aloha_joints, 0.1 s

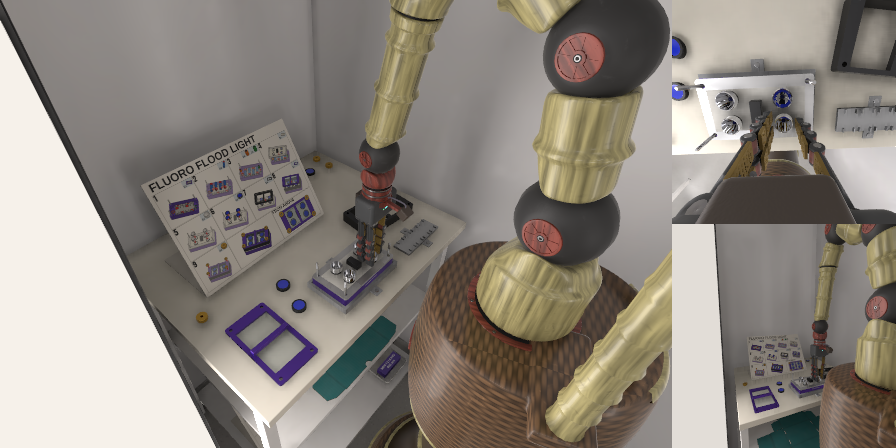R joints 28 10 39 119 0 12 -9, 351 -172 73, -1 0 -100, -33 -94 0, 36. Torso joints 342. Base. Camera 166 514 775, 29 -70 -66, -93 -38 0
[0.493, 0.183, 0.677, 2.076, -0.008, 0.210, -0.149, 0.27, 0.342, 0.000, 0.000, 0.000]

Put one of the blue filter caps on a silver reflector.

[0.496, 0.161, 0.663, 2.088, -0.007, 0.233, -0.152, 0.32, 0.342, 0.000, 0.000, 0.000]
